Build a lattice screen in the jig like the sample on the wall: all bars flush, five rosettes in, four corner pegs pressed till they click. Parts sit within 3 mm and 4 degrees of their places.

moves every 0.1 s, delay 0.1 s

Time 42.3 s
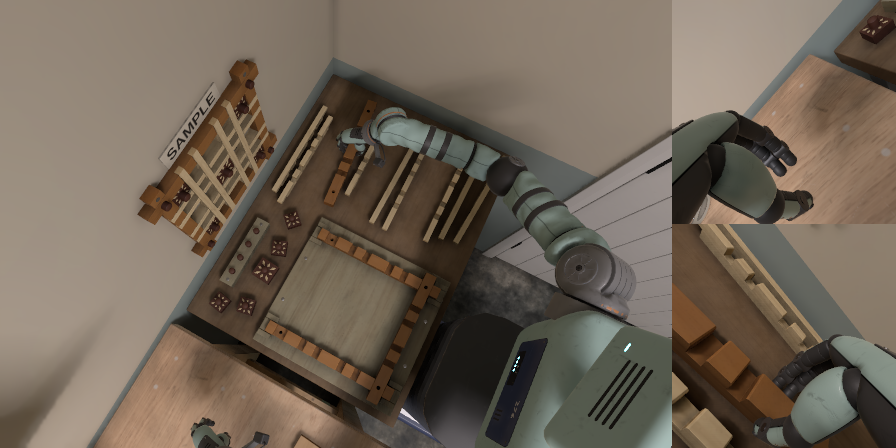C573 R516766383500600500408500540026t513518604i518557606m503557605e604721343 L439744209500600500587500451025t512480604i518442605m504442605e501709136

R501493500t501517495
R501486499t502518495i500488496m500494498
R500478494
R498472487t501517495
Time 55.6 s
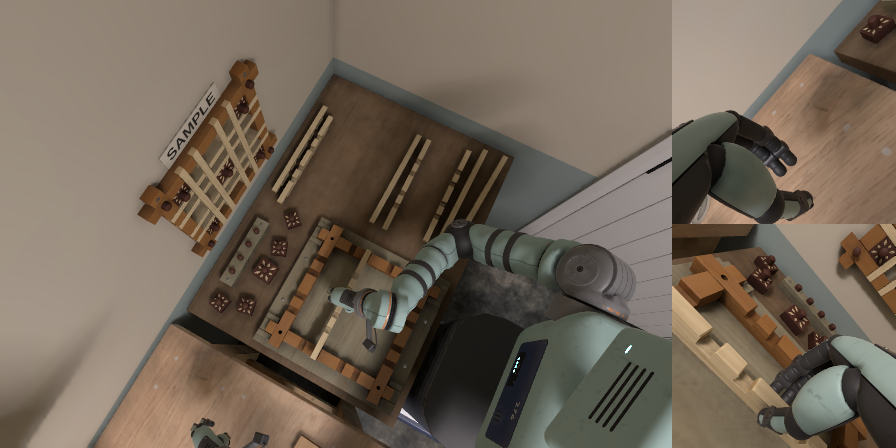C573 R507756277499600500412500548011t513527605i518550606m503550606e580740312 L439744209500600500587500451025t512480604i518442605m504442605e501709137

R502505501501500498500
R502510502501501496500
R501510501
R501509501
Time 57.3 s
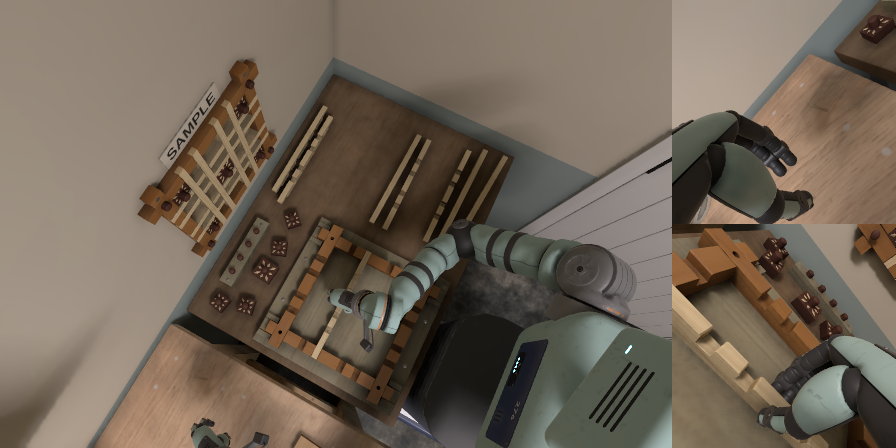C573 R507763277503600501413502549011t513526605i518550606m504551606e582741312 L439744209500600500587500451025t512480604i518442605m504442605e501709137

R502494500t500498500i500503500m500503500e497497503
R501490501t500497500i500503500m500503500e496496503
R500484505t500498500i500503500m500503500
R499479511500500501500t500500499m500501500
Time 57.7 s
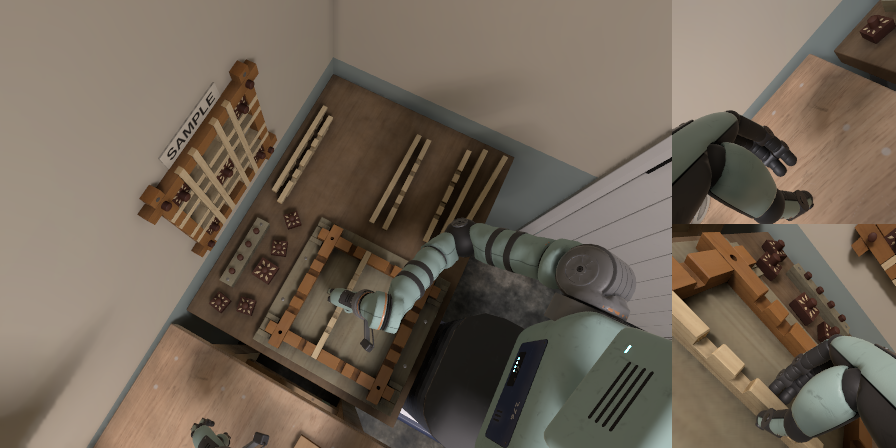C573 R507762277503600501413502549016t513524605i518553606m504553605e581740312 L439744209500600500587500451025t512480604i518442605m504442605e501709137

R496480523501500502500
R493482535502500503500
R491488544502500503500
R490493550501500504500
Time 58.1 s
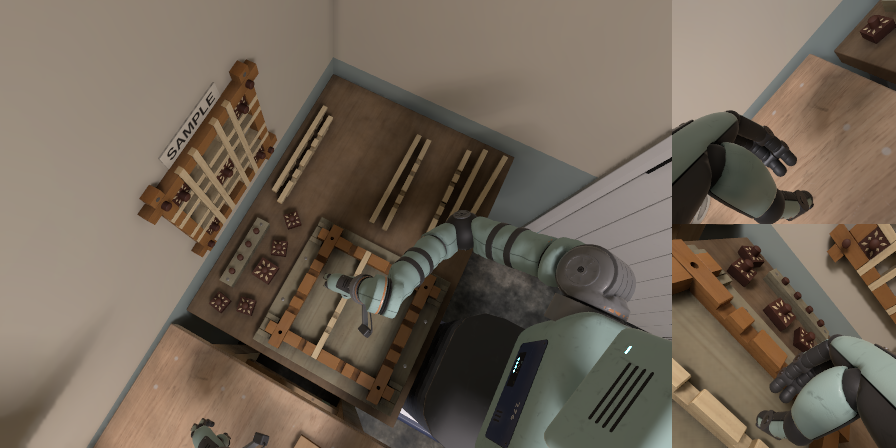C573 R505753287501600502413499549018t513524604i518555606m504555605e581736318 L439744209500600500587500451025t512480604i518442605m504442605e501709137

R489496553502500504500
R489497552502500504500
R489498552502500505500
R490499552502500505500e513484521
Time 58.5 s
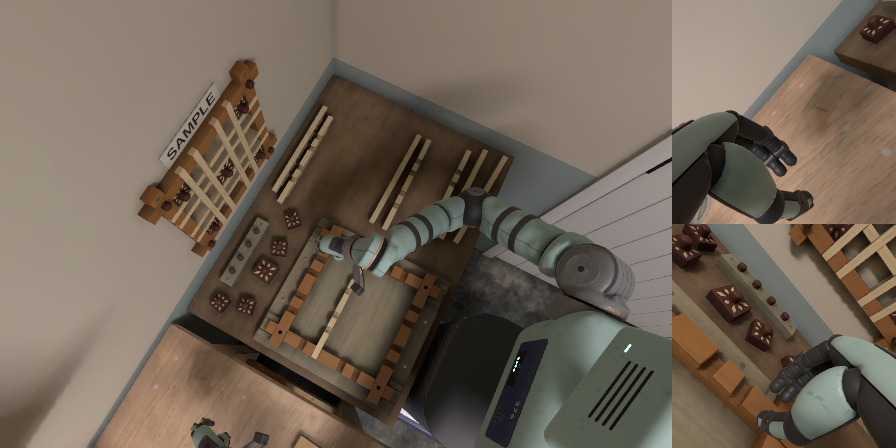C573 R500751310496600505413494549018t513524604i518555606m504555605e587730329 L439744209500600500587500451025t512480604i518442605m504442605e501709137

R490499552502500504500
R489498552502500504500
R489499552502500505500
R489499552502500505500
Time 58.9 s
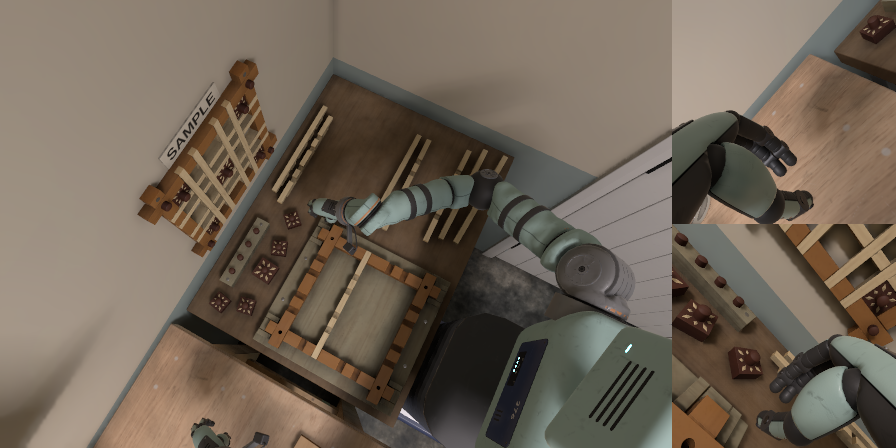C573 R495751334490599508413487548018t513524604i518555606m504555605e591723337 L439744209500600500587500451025t512480604i518442605m504442605e501709136

R489499552502500505500
R490500551502500505500
R490504550502500504500
R490509548502501504500
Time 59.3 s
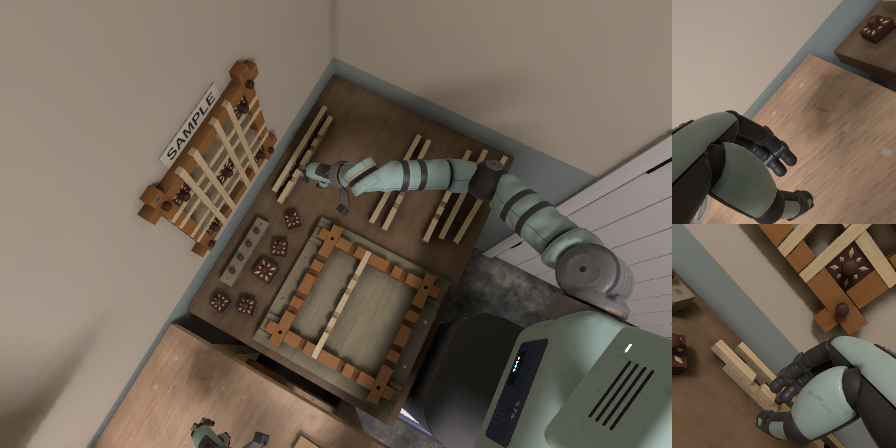C573 R490751357483598510414480547018t513524604i518555606m504555605e592718340 L439744209500600500587500451025t512480604i518442605m504442605e501709136

R491513541501501504500
R493516532501500503500
R497513520502500502500
R499508508
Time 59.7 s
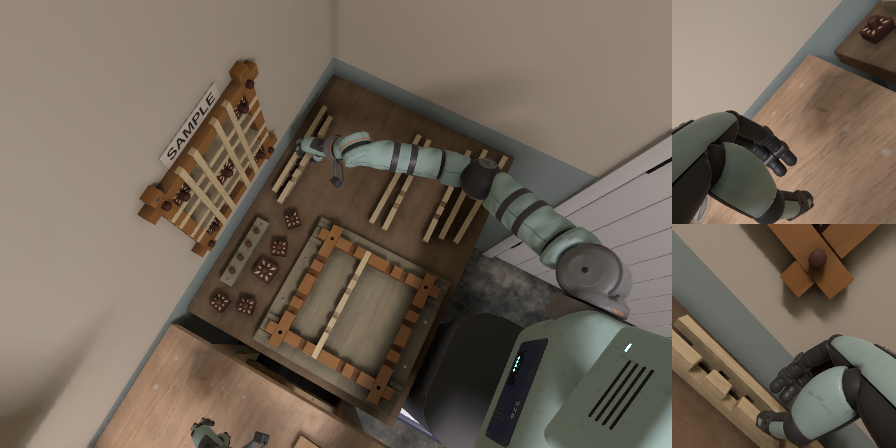C573 R486757376479597512415476547018t513524604i518555606m504555605e586715339 L439744209500600500587500451025t512480604i518442605m504442605e501709136

R501504502
hold
hold
hold
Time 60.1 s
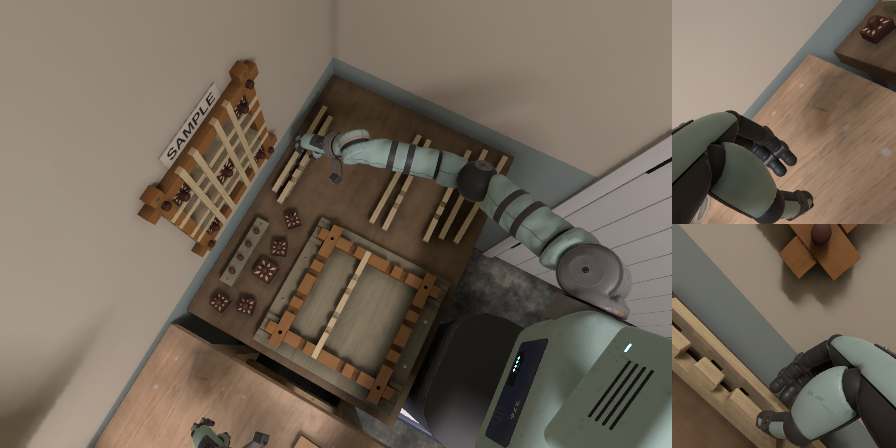C573 R485759379478597513416475547018t513524604i518555606m504555605e584715338 L439744209500600500587500451025t512480604i518442605m504442605e501709136

hold
hold
R501499498
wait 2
R501498499
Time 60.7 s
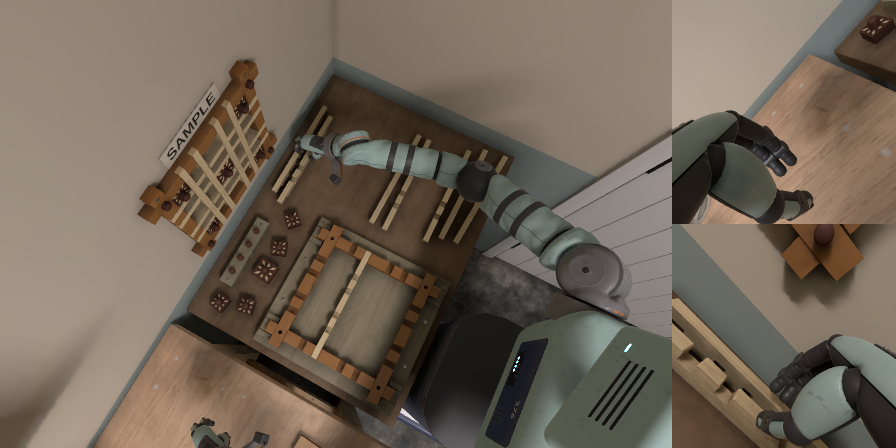C573 R485760378478597513416474547018t513524604i518555606m504555605e584716338 L439744209500600500587500451025t512480604i518442605m504442605e501709136

hold
R501499499
R501504499499500501500
R501510499
R501512499500500501500
R501511499t500502501i500496500m500497500
